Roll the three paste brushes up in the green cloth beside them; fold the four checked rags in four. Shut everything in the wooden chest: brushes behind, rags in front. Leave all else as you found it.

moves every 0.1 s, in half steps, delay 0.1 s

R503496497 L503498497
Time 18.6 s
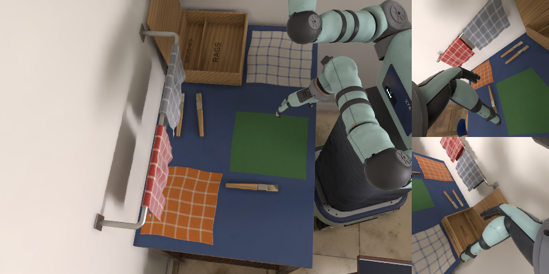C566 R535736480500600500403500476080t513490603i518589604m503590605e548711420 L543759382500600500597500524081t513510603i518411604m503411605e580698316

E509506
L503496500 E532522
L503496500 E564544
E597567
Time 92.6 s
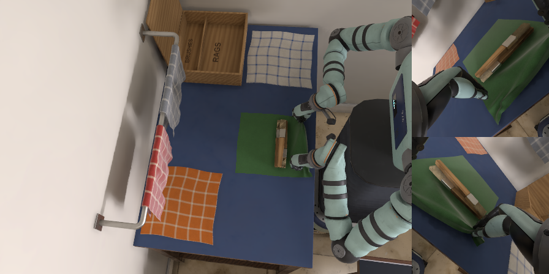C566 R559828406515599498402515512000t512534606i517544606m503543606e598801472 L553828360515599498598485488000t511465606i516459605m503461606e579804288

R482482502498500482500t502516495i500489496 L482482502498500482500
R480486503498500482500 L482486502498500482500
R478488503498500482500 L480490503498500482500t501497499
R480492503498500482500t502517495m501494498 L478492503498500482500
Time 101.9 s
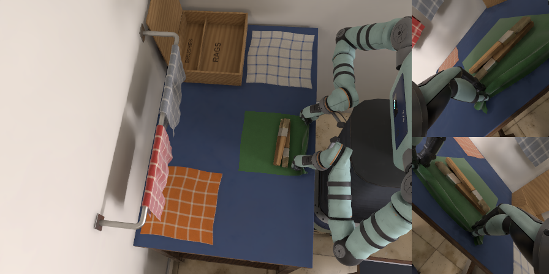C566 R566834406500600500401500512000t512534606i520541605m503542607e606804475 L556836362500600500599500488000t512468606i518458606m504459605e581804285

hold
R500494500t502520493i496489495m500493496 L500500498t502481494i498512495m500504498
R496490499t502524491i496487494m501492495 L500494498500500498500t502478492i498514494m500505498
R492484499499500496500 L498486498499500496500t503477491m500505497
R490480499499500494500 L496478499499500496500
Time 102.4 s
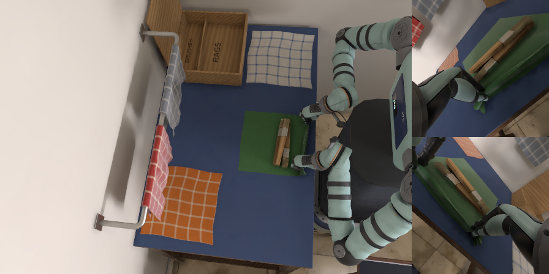C566 R565833406501600500401501512000t512535606i520541605m504541606e606804474 L555836362502600500599498488000t511468606i517458605m503459605e581804285

R488478500499500492500 L494474499499500494500
R486478502501500490500 L492474499499500490500e485494510
R482478500500500488500m499491496e475492491 L490476499496500486500e481492512
R478480501498500484500 L486478500498500484500
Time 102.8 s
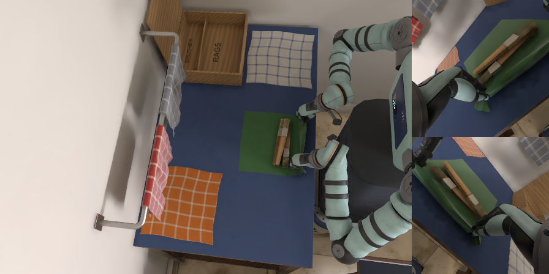C566 R562829406508600499401508512000t512535606i519541605m505542606e602804472 L554831362508600499599492488000t512468606i519458605m503460605e578803287

R476480503498500482500 L484480502498500482500
R478482503498500482500 L484482500497500480500
R478484501497500480500 L484486500497500480500
R476488501497500480500 L482488500497500480500
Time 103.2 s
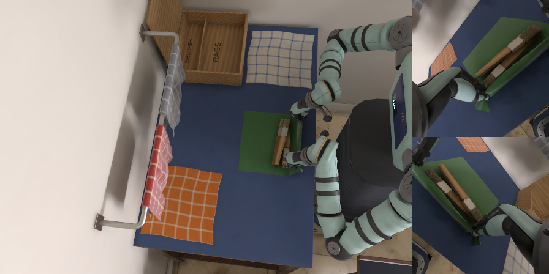C566 R557825407522597497403522512000t511535606i518542605m502541606e595800471 L550827362523597497597477488000t512468606i519459605m503460605e573801290

R474492503497500480500 L480492501497500478500
R474494503497500478500 L480494503497500478500
R476494503497500478500 L480494503497500478500
R476496503497500478500 L480494503497500478500
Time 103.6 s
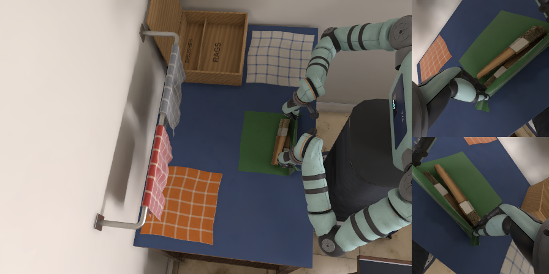C566 R552824407538592495408538511000t511535606i518542605m502541606e589795470 L546826362538592495591461489000t512468606i519459605m503460605e568796292

R474498503497500478500 L480496503497500478500
R474500501497500478500e480492482 L480498503497500480500
R476504503497500478500 L480498501497500480500
R476506503497500480500 L480500501497500478500
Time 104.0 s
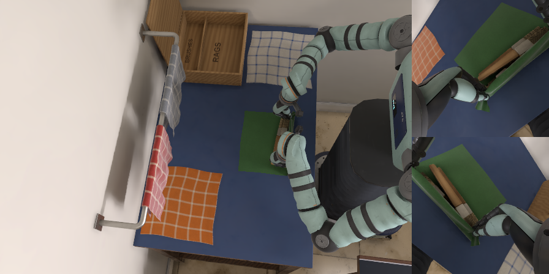C566 R546824408554584494417554510000t511535606i518542605m502541606e584792467 L542826363553584493584446490000t512468606i519459605m503460605e563792295

R474506503497500480500 L482502502497500478500e485494524
R474506503497500480500 L482502502497500478500
R478506503497500480500 L482502502497500480500
R480506503498500482500 L484502502498500484500
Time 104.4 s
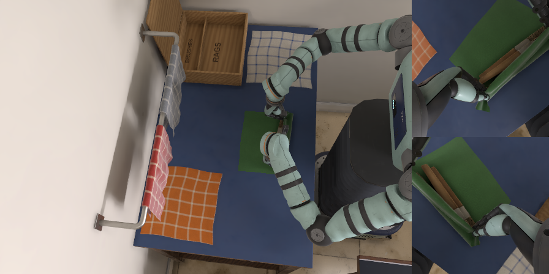C566 R540826408567574492427568509000t511535606i518542605m502541606e578790463 L537826363568573492573432491000t512468606i519459605m503460605e559790300

R486504502498500488500 L490502501498500488500
R492500501499500492500 L494498501499500492500
hold
L502498500
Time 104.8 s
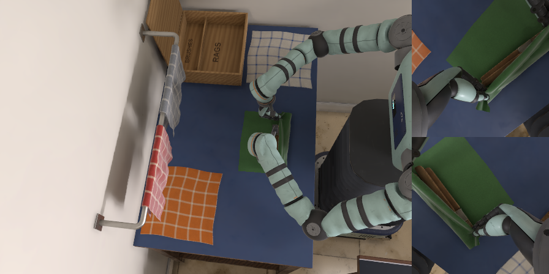C566 R538827409574567491434574508000t511535606i518542605m502541606e576788460 L535827363574567491566426492000t512468606i519459605m503460605e558788302

hold
L502498500500500500500
hold
L502496500
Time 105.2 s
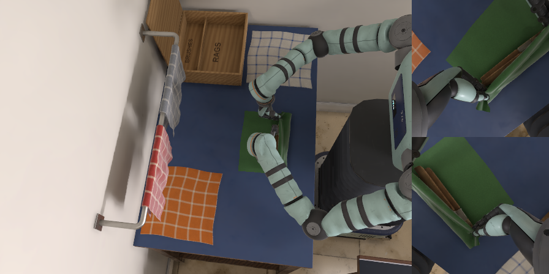C566 R538827409574567491433574508000t511535606i518542605m502541606e576788461 L535827363574567491566426492000t512468606i519459605m503460605e558789302

R500498500
R498498500500500498500 L502498500500500498500
R496498501
R492500501499500496500 L500498500499500496500
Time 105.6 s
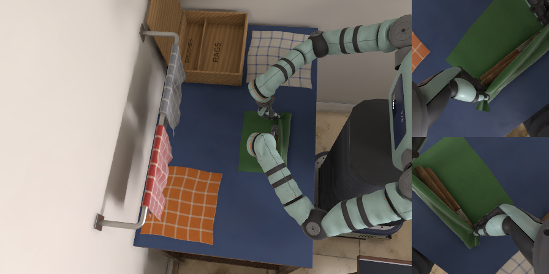C566 R537827409574566491434575508000t511535606i518542605m502541606e576788460 L535827363574566491566425492000t512468606i519459605m503460605e557788302

R488500502499500496500 L498498500499500496500
R486500502499500496500 L498498500499500496500
R484500502499500494500 L500498498499500494500
R484500502499500494500 L500498498499500494500
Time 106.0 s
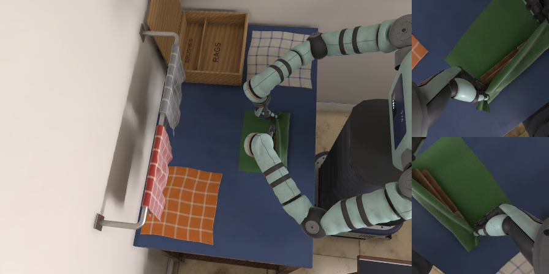C566 R534827409577563491437577507000t511535606i518542605m502541606e573787457 L535827363577564491563423492000t512468606i519459605m503460604e557788303

R486500502499500496500e491498477 L500498500499500494500
R486498504499500496500e491498475 L500498500499500494500
R486498504499500496500 L500498500499500496500
R486500502501500496500 L500498500499500496500
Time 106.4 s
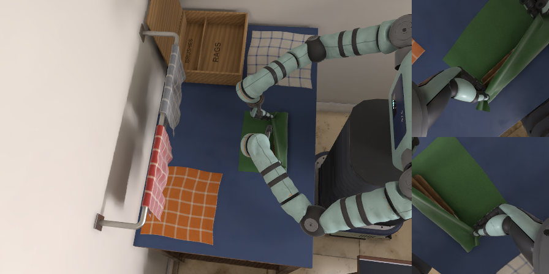C566 R530828409580560490441580507000t511535606i518542605m502541606e572786453 L534828363580560490559420493000t512468606i519459605m503460604e556787305

R488500502501500496500 L500498500499500496500
R492498503500500498500 L500498500499500496500
hold
R502498502500500500500
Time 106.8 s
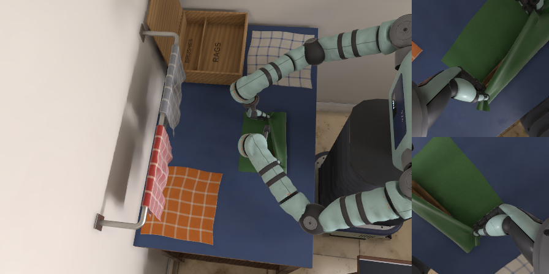C566 R527828410581557490443582507000t511536606i518542605m502541606e570784450 L534828364581557490557418493000t512468606i519459605m503460604e555786306

L504496498
hold
hold
hold
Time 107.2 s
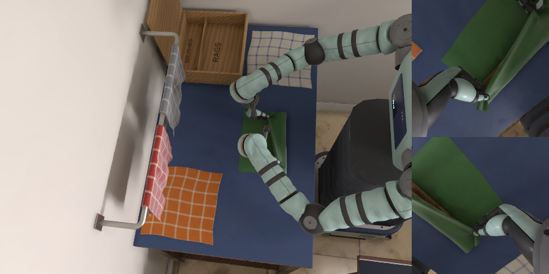C566 R528828410581557490443582507000t511536606i518542605m502541606e570785450 L534827364581557490557418493000t512468606i519459605m503460604e555786306

hold
L500498500
L496500499
R502500502 L492500499
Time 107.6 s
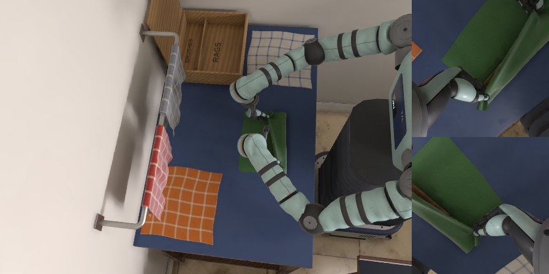C566 R528829410581557490443582507000t511536606i518542605m502541606e570785450 L533828364581557490557418493000t512468606i519459605m503460604e555786306

L488500500
R502502500 L486502500
R502502500 L484502502
R504502499 L484502502
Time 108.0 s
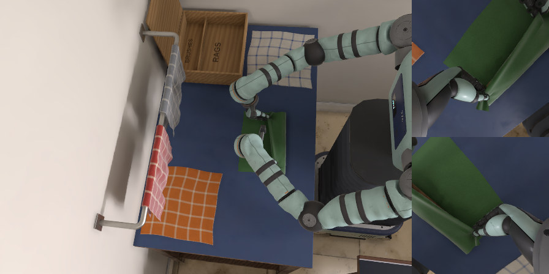C566 R527830410581557490443582507000t511536606i518542605m502541606e570785449 L530829364582557490557418493000t512468606i519459605m503460604e555786309

L486502502e501504520
R502500500 L492500501e502506518
L496498501e500502512
L498498500
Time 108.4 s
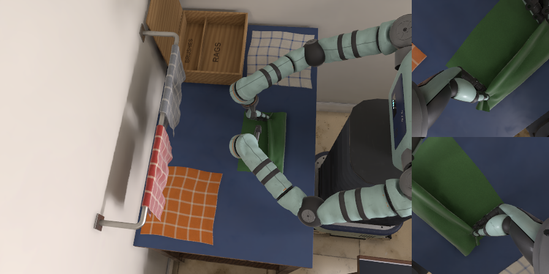C566 R527830410581557490443582507000t511536606i518542605m502541606e570785449 L527830364582557490557418493000t512468606i519459605m503460604e555786312

hold
L502496500
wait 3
R504496501
hold
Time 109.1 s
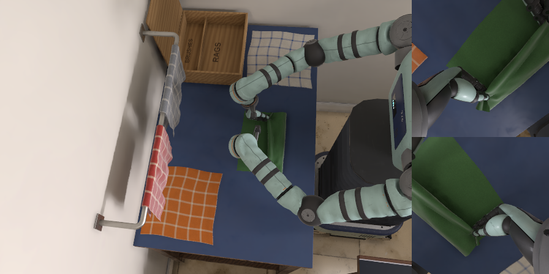C566 R527830410581557490443582507000t511536606i518542605m502541606e570785449 L527830364581557490557418493000t512468606i519459605m503460604e555786312

hold
hold
Rt503520492i498488494m502494496 Lt502480492i497511495m501503498
Rt502509497i499496498m502500498 Lt501490496i498503498m500497500
Rt502496499i499508501m501508499 Lt500501498i499493500m500491500
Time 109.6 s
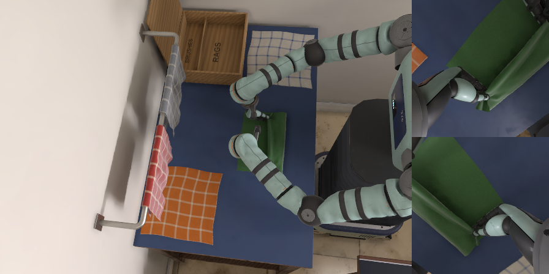C566 R528830410581557490443582507000t511536605i519543606m502542606e570785449 L527830364581557490557418493000t513468606i520459605m504459605e555786312

Rt501491499i499511500m501509499 Lt500505499i499488501m500489501
Rt502490499i499509499m501508499 Lt501507500i499490500m500490501
Ri500505499 Lm500495501
Rt500497500i500501500m500502500 Lt500502500i499499500m500499500
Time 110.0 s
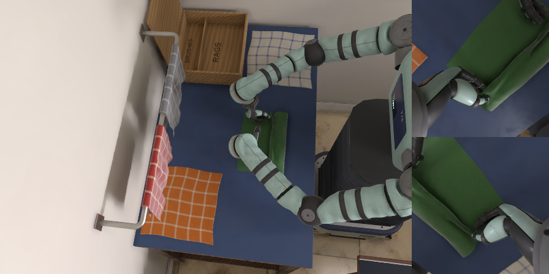C566 R528830410581557490443582507012t513527604i518552605m504552605e570785449 L527830364581557490557418493013t513473605i518448606m504448605e555786312

Ri500499500
Rm500499500
hold
R500496500 L498498500
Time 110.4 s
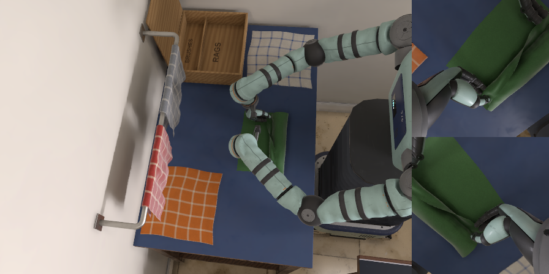C566 R528830410581557490443582507012t513527604i518552605m503552605e570785449 L527830364581557490557418493012t513473604i518448606m504448605e555786312

R494498501 L492498501
R490498501 L486498502
R488498502 L484500502
R488498504 L484500502
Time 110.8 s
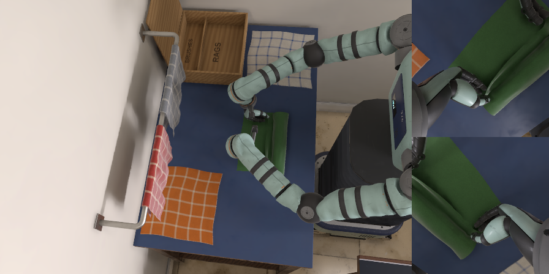C566 R525831410582557490443582507012t513527604i518552605m504551605e569784447 L523830365582557490556418493012t513473604i518448606m504448605e554785315

R488498502 L484498502
R488498502 L486498502
R490498501 L486498502
R490498501 L484498502
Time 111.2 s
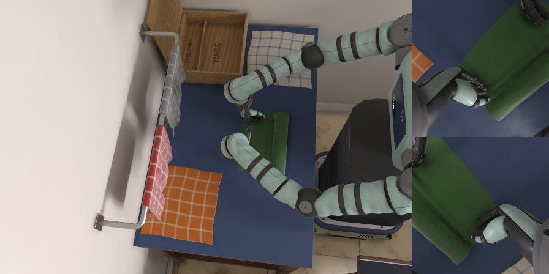C566 R522831411582557490443582507012t513527604i518552605m504551605e567782444 L519831365582557490557418493012t513473604i518448606m504448605e553783319

R490496501 L486500502
R488498504 L486500502
R488498502 L486498502
R490496501 L486498502
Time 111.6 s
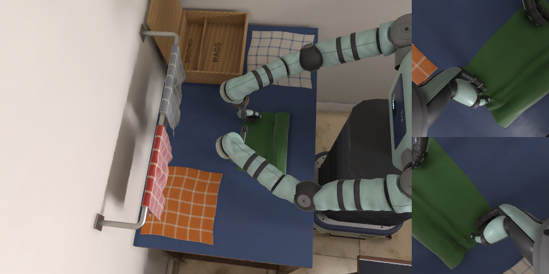C566 R518832411582557490443582507012t513527604i518552605m504551605e565779440 L515831366582557490556418493012t513473604i518448606m504448605e552781323

R490496501 L486498502
R488496504 L486496502
R490496501 L486496502
R494496501 L490496501
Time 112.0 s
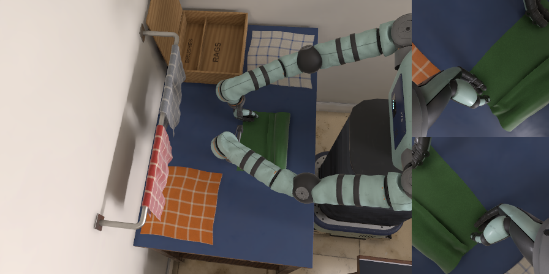C566 R515832411582557490443582507012t513527604i518552605m504551605e563775436 L511832366582557490556418493012t513473604i518448606m504448605e550777328

hold
R504494499 L504494498
hold
hold
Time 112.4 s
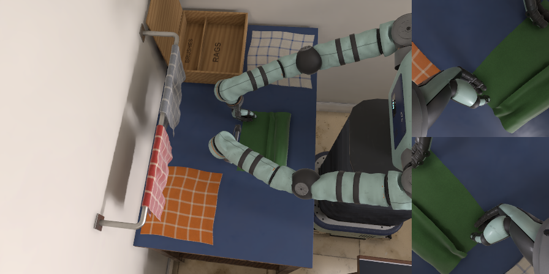C566 R514831411581557490443582507012t513527604i518552605m504551605e563774435 L510831366581557490557418493012t513473604i518448606m504448605e550776329

hold
hold
R508496501 L508496499
hold
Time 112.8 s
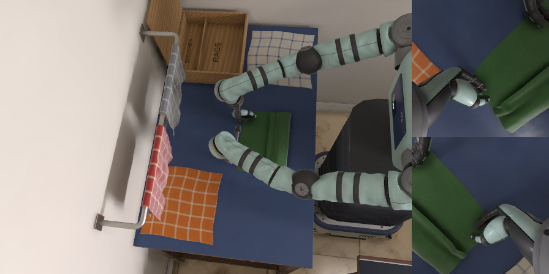C566 R515832411581557490443582507012t513527604i518552605m504551605e563775435 L511831366581557490557418493012t513473604i518448606m504448605e550776329

hold
hold
R504494501501500504500t500498500i500502500m500503500 L504494499501500504500t500501500i500499500m500499500
R504494501501500510500t500492500i500508500m500508500 L502494500501500510500t500507500i500493500m500494500
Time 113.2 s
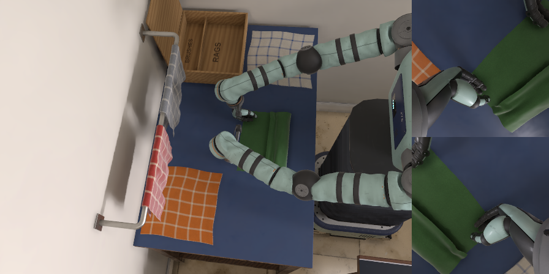C566 R515831412581558490442581507012t513526604i518552605m504552605e563776437 L511831366581558490558419493012t513473604i518448606m504448605e550777328

R506494501502500518500i500508500m500508500 L502494500502500518500t500509500i500492500m500492500
R506494499503500522500 L502492500503500522500t500507500
R504492499501500526500 L502492502503500526500
R502492502502500528500 L500494502504500528500
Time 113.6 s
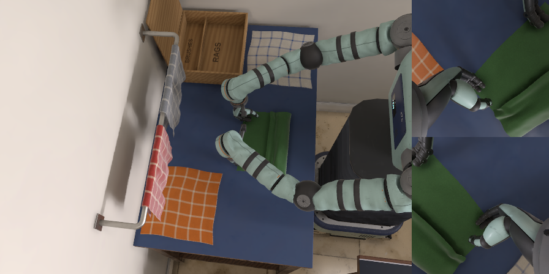C566 R514831412570571492429570508027t513519604i518560605m504560605e568782446 L510831367570571491570430492028t512481604i518441606m504440605e552782319

R504494501504500528500 L500494500504500528500
R502494502504502528500 L500494500506500529500
R502494500504500528500 L500494502506500529500
R504494499504500530500 L500494502504500528500
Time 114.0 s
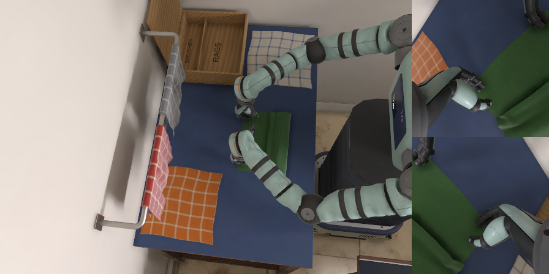C566 R514831412552585494416553510028t513519604i518560605m504560605e573787454 L509831367552585494585448489029t512481604i518440606m504440605e555787311

R504494501504500530500 L500494502504500528500
R502494502504500528500 L500494502504500530500
R502496502504500528500 L500494502504500530500e518522482
R502496500504500528500 L500496502504500528500
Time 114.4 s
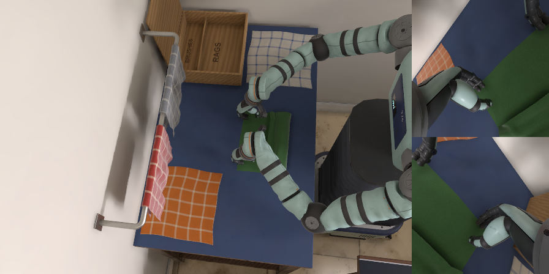C566 R513831412532595496406532512028t513519604i518560605m504560605e578791459 L508830368531595496594468488029t512481604i518440606m504440605e559791306

R502496500504500530500 L500496502504500528500
R502496500504500530500 L500496502504500530500
R504496499502500528500 L502496502506500528500
R504496499501500524500 L502496502505500524500
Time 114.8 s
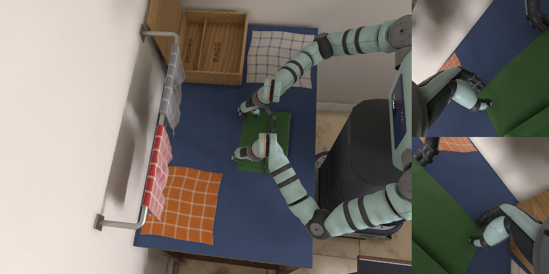C566 R513830413510599499401510512028t513519604i518560605m504560605e584795463 L507830368510599499599490488029t512481604i518440606m504440605e562795302

R502496500502500518500 L500496502502500518500
R502498500502500512500 L500498500502500512500
R502498500501500506500 L502498500501500506500
L502498500
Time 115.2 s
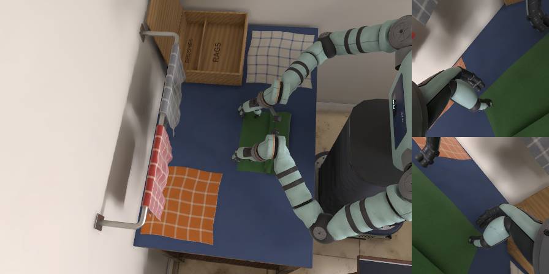C566 R512830413500600500401500512028t513519604i518560605m504560605e586797465 L506830369500600500599500488029t512481604i518440606m504440605e564796300

hold
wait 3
R500498500
R498498500 L500498500
hold
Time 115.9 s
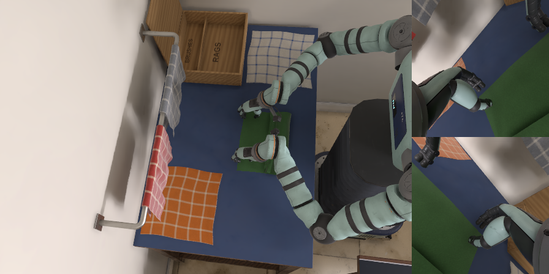C566 R512830413500600500401500512028t513519604i518560605m504560605e586796465 L506830369501600500599499488029t512481604i518440606m504440605e564796300

hold
hold
R502500500 L502500500
R502504500 L500504500
R502512500 L500512500
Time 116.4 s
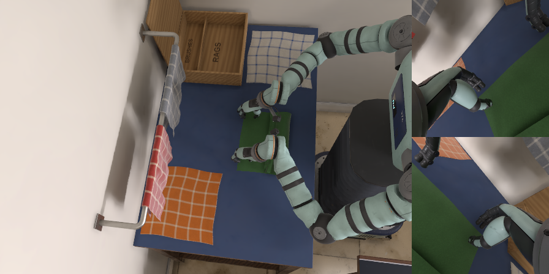C566 R512831413500600500401500512028t513519604i518560605m504560605e586797465 L506831369501600500599499488029t512481604i518440606m504440605e564796300

R500516500 L500516500
R500518502 L500518500500500502500
R502518500 L502518502
R502514500 L502512502
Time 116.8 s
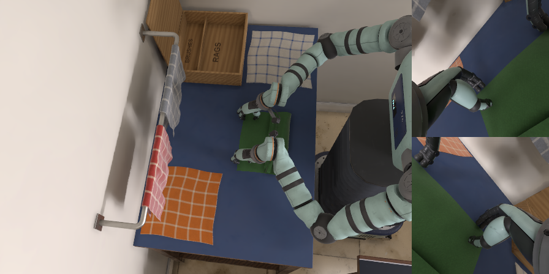C566 R512836413500600500401500512028t513519604i518560605m504560605e587798464 L505836369500600500599500488029t512481604i518440606m504440605e565797301

R502506500 L502506500
R502504500
L500502500
Rm500501501
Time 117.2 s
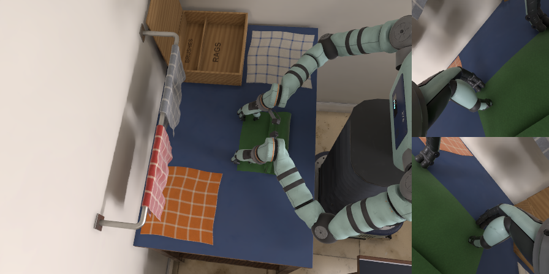C566 R512836413500600500401500512028t512519604i518560605m504560605e587798464 L505836369500600500599500488029t512481604i518440606m504440605e565797301

hold
Rt500503500i500499500m500498500 Lt501496500i500504500m500503500
Rt500505500i500496500m500496500 Lt500494500i500506500m500505500
Rm500496500 Li500506500
Ri500496500m500496500 Lt500495500i500507500m500505500
Rt501505500i500496500m500496500 Lt500495500i500507500m500505500
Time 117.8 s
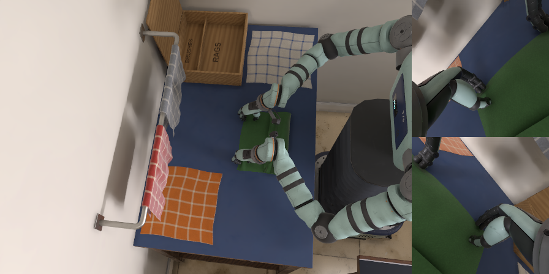C566 R512836413500600500401500512022t512521605i518556605m504555605e587798464 L505836369500600500599500488017t512476605i518447606m504446605e565797301

Ri500496500m500496500 Li500507500m500505500
Rt501505500i500496500m500496500 Lt500495500i500507500m500505500
R500506502t501501499i500496500m500496500 Lt500494500i500507500m500505500
Ri500496500m500496500 Lt500494500i500508499m500505500
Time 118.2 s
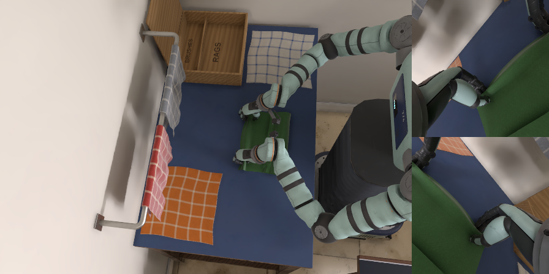C566 R512836413500600500401500512016t512522605i518552605m504551605e587798464 L505836369500600500599501488007t513472605i518453606m504451605e565797301

Ri500496500m500496500 Lt500494500i500508498m500505500
Ri500496500m500496500 Lt500493499i500506498m500505500
Rt500500501i500496500m500496500 Lt500497499m500505500
Ri500496500m500496500 Lm500505500
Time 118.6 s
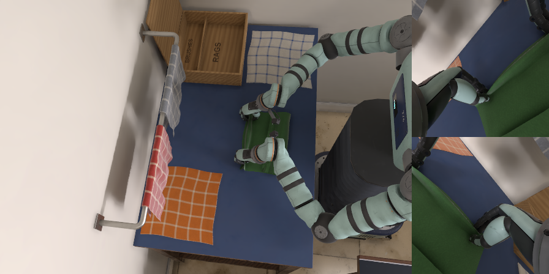C566 R511836413500600500401500512011t513522604i518547605m504546605e587798464 L505836369500600500599500488000t512470605i518459605m504457606e565797301

Ri500496500m500496500 Lt500495498i499502499m500501499
Ri500496500m500496500 Lt501490498i499504499m500501499
Rt500499500i500496500m500496501 Lt501486496i499507497m500501498
Ri500496499m500496500 Lt501485496i499508497
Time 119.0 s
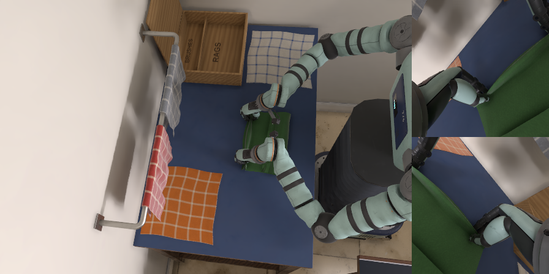C566 R512836413500600500401500512006t513523605i518542605m504541605e587798464 L505836369500600500599500488000t512469605i518458605m503458605e565797301

Rt500502500m500499500
Rt500507499 Lm500502499
Rt501511498i499497499m500500499 Lm500503499
Rt501513497i499496498m500498498 Lt501485495
